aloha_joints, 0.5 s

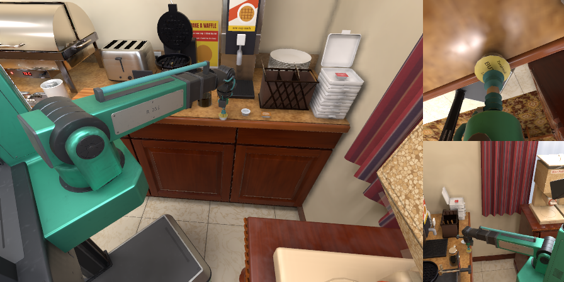R joints -11 82 55 66 0 -82 -22, 634 111 897, 0 0 -100, 54 -84 0, 0. Torso joints 677. Camera 65 -479 1474, 47 56 -68, 77 -64 0
[-0.188, 1.426, 0.055, 0.066, -0.001, -1.429, -0.388, 0.00, 0.677]

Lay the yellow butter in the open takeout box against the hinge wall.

[-0.188, 1.399, 0.057, 0.067, -0.001, -1.402, -0.388, 0.00, 0.677]
